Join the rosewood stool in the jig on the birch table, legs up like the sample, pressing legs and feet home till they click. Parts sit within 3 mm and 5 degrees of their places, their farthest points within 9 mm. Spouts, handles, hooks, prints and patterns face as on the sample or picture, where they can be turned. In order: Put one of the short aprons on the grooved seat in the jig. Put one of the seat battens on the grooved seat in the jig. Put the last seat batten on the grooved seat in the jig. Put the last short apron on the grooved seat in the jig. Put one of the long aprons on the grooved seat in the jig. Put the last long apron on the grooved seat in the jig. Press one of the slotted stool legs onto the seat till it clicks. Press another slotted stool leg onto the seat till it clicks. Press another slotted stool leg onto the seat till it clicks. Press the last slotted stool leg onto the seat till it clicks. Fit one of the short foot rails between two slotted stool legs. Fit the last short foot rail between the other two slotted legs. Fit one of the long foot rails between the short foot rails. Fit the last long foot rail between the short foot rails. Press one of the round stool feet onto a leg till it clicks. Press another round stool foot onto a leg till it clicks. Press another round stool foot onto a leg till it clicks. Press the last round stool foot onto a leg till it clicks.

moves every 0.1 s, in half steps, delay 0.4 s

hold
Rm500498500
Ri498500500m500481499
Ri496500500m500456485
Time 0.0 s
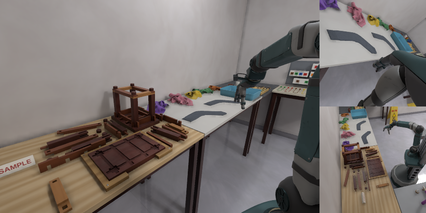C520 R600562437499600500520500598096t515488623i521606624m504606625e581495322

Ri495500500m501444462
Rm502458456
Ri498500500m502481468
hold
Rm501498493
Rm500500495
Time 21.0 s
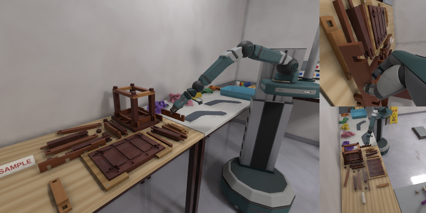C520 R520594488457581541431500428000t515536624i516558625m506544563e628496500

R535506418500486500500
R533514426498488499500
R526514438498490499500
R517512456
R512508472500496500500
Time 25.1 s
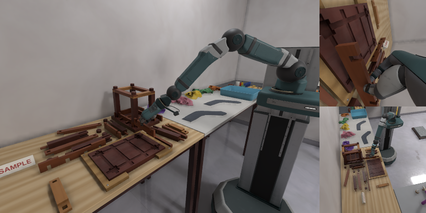C520 R475592442462581545422499437000t515536624i516558625m506544563e580487441

R502500492 B500500500
R507502481500498500500
R509508461499494502500
R513512447501492503500
R516518439499490502500
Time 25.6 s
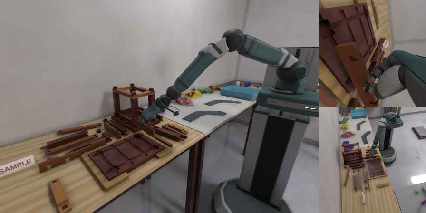C520 R475592442462581545422499437000t515536624i516558625m506544563e580487441

R515522444499492502500
R512524461499494502500
R505520480
R500510493
hold
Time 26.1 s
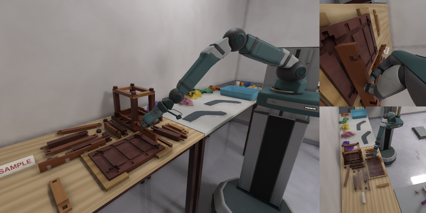C520 R478594432459581543426498433000t515536624i516558625m506544563e580487436

hold
R503500499
hold
R500500500
R500506500
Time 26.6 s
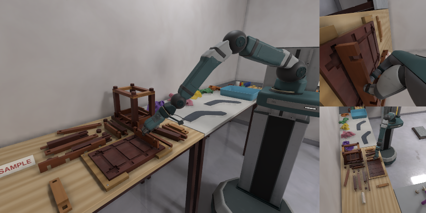C520 R479598426457581541428497431000t515536624i516558625m506544563e580490434

R500512500501500498500
R500512500
R500508500
R502504501
R502504501
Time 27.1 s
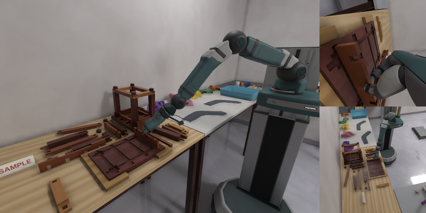C520 R479599426457581541428497431000t515536624i516558625m506544563e579490434

hold
R503504499
R501504498
R499504497t502512496i502487495m500501500
R499504497
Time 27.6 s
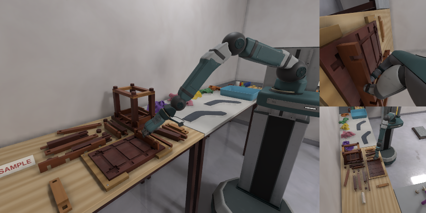C520 R479601426458581541428498431000t515537624i516558625m506544563e579492434

R502504501
hold
hold
hold
R500502500
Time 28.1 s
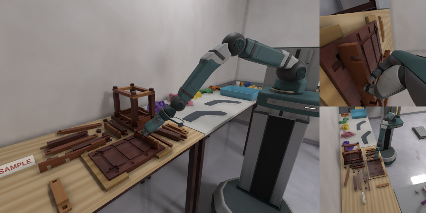C520 R479602426458581541428497431000t515537624i516558625m507545563e579492434

Rt502509497i501490497
Rt501503499i501497499
Rt500499500i500501500
Rt500497500i500503500
R500500500t500495500i499505500
Rt500494500i499505500m500498503
Rt500496500m500499504
Ri500501500m500499508
R500496500
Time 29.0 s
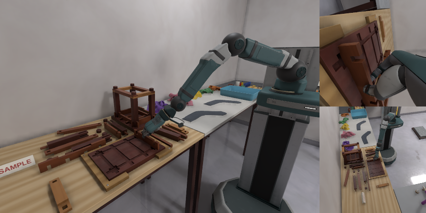C520 R479602426458581541428498431004t515534624i516561625m507545563e579492434

R500478500m500500503
R500458500t501498500i500501500m500500502
R500446500m500500502
R500450500
R500468500m500500502
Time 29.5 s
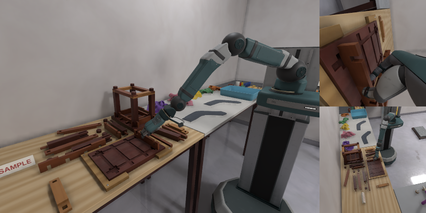C520 R479601426458581541428498431009t515530624i515565626m507543571e579492434

Rm500500502
hold
hold
R506502506
R514506511500502500500
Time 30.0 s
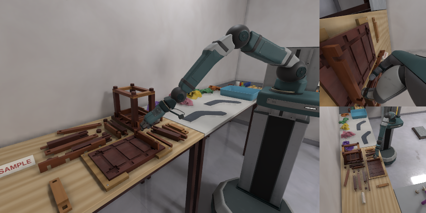C520 R480591426458581541428498431012t515528624i515566626m507543573e582484434

R529514522500504500500
R543522533499504497500
R558530544500506496500
R564538548500508496500
R558542544
R542542535501506498500
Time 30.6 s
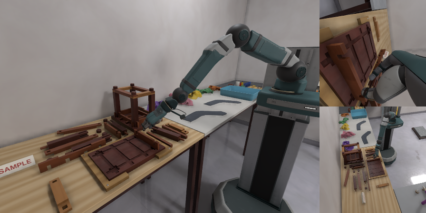C520 R483592429458581542427498432012t515528624i515566626m507543574e582483435

R524536522
R510526511
hold
R500504500
hold
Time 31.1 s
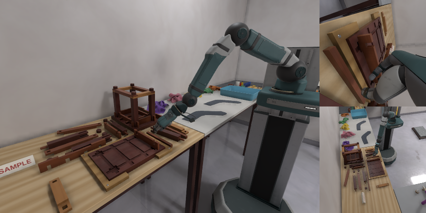C520 R497602439462582544423499436012t515528624i515566626m507543574e583482439

hold
R498502496t499504500i500494500
R494508494
R494516491500498500500t500504500
R494522491t500499500
R495520492t501504499i501494498m500500499
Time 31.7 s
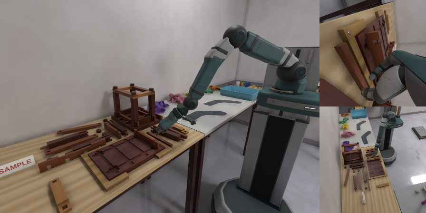C520 R498605440463582544423500436012t515528624i515566626m507543574e582484440

R498514496t500502500i500499500m499500500
R500508500t501504499i501496499
R502504501t501507498i501493498m500500497
R506502506t500500501i500502501m500500501
R513502510501502498500i499505501m500500501
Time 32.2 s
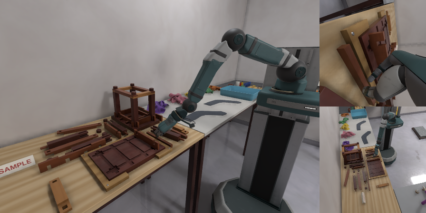C520 R496609438463582544424500435005t515531624i516559625m507543574e580488439

R515502514t499497502i499506501
R515502514500502500500
R508500510500502500500
hold
R501494503i500499500
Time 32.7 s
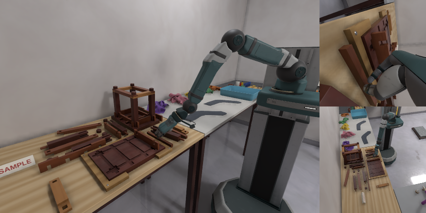C520 R497610439463582544423500436001t515535624i516559626m506543574e580488439

R500490500
R500492500i500498500
R500496500
hold
hold
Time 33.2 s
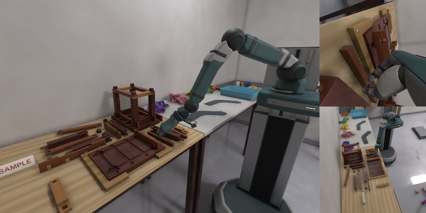C520 R499610441464582544423500437004t515534625i515562626m506543574e580487440

Rt501494499i500506499
Rt500494499
hold
Rt500498500
R498500499
R494500499502498501500
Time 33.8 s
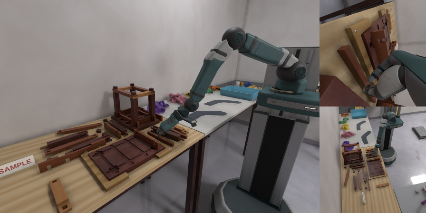C520 R499609441464582544423500437004t515533625i516561626m506543574e581486440

R492506498503496502500
R493516496504496505500
R497520498
R498518499502498501500
R498508499
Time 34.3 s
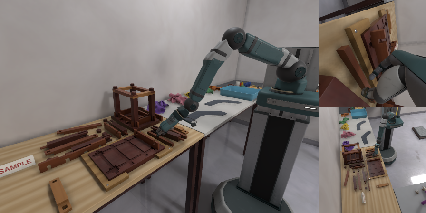C520 R499609441463582545423500436012t515528624i516566625m506543574e581486440

hold
Ri499500501
Rt500506500i499498501
Rt500505500i500497500
Rt500505500i501494500
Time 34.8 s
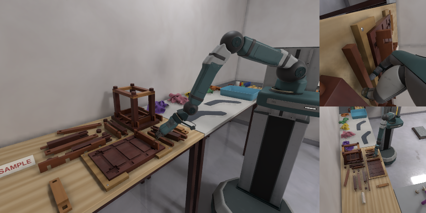C520 R498612441461580546425500434012t515528624i516566625m506543574e579490439

Rt500501499i500497499
Rt501505498i501493498m500500499
Rt501510497i501490497m500500497
Rt501513496i502488496
Rm500500497
Rm500500497
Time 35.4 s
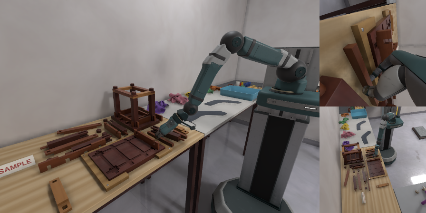C520 R498612440461580546425500434005t515532624i516562626m506543574e579490439

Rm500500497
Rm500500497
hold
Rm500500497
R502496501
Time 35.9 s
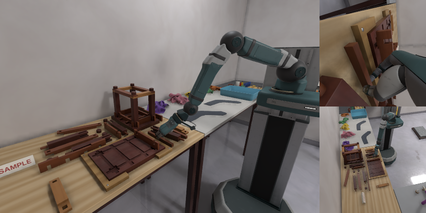C520 R498612440461580546425500434003t515534624i516560625m506544570e579490439

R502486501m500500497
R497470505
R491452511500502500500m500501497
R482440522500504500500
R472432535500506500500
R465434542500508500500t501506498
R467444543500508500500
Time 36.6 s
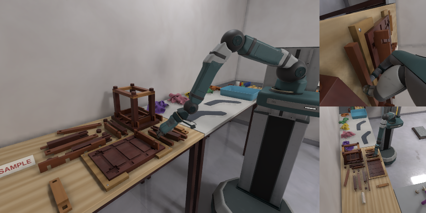C520 R498609441461580546424500434003t515534624i516560625m506544565e580488440

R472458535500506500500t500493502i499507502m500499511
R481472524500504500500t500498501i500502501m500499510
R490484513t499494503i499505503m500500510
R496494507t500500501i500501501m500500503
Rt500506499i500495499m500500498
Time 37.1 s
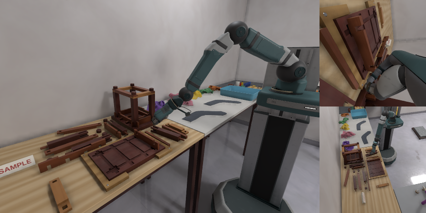C520 R491594449463580548421500438000t516541621i517553622m506545563e584479444

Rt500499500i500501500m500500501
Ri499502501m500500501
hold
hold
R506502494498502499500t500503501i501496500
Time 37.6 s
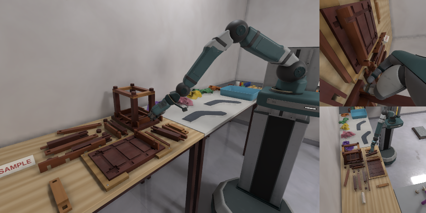C520 R488590452464580548420500440000t516538624i516556625m506543573e585478445

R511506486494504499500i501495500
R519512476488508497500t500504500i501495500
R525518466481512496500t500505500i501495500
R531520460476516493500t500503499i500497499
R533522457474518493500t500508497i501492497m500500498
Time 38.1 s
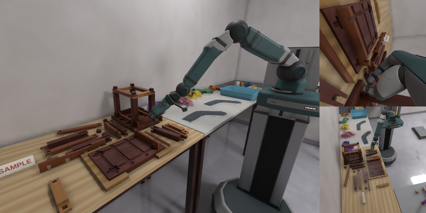C520 R489590452464580548420500440000t515536624i516558626m506543574e585478445

R534522455472520492500t501513496i502486495m500500497
R533522457472520492500t500506499i500497499m500500497
R532522459471522490500t500505499i500501500m500500497
R532522459471522490500t500503499i500502500m500500499
R533524457473522491500i500502500m500500501
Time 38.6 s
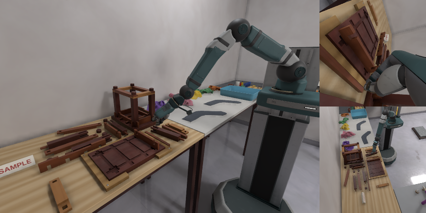C520 R496595443473589537414494450000t515540624i517551625m506543574e585477442

R533526457473522491500m500500503
R536530456474522489500m500500503
R534532455476520490500
R530534462482516491500m500500501
R522532471487510494500
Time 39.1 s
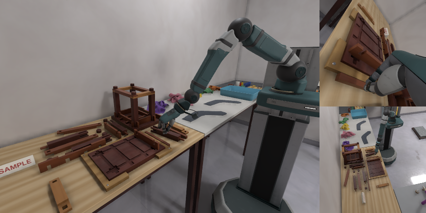C520 R504601432485597517405491470000t515539625i517550625m506543570e586477438

R512526484
R506520494498502499500
R501512498t500503499
R500508500
R498504503
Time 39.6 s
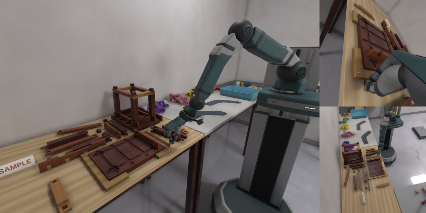C520 R513609421494600500401494487000t515539625i517550625m506543573e584480434

R497502510500502500500
R498502520500504500500
R502502527500506500500
R505500531500506500500
R504498533500506500500
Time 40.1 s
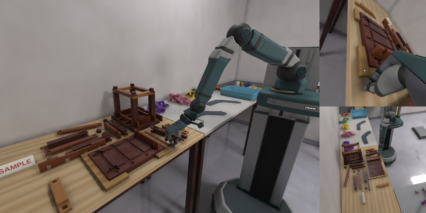C520 R513612421495600500401495487000t515539625i517550625m506543574e583483433

R502500532500506500500
R502500532500506500500
R504498528500506500500i500502500
R504492524
R504484512
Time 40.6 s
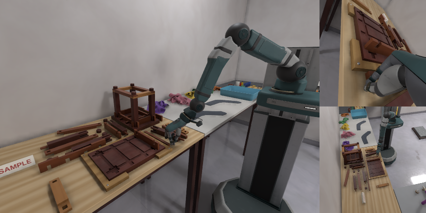C520 R513613427495600500400495492000t515539625i517550625m506543574e583482437

R502474501
R502470497
R502470497
R502476497
R499482497
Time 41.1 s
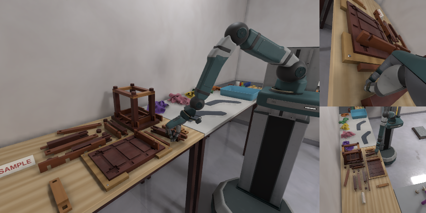C520 R514611433495600500400495496000t515539625i517550625m506543574e583481440

R499490497
hold
hold
hold
hold
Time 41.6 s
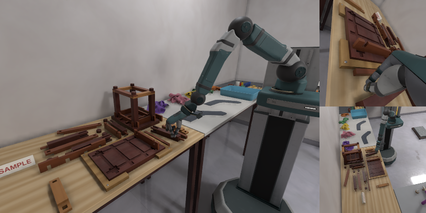C520 R515605432494600500400494496000t515539625i517550625m506543574e587475439

Ri500502500
hold
R499502497500498500500t500502499
R499504490
R496508476500496500500t500503499
R492514463500492500500t500504499i500501500
R491522457500490500500m500500499
R492528455500492500500
R493528465500494500500t500503499i500502500
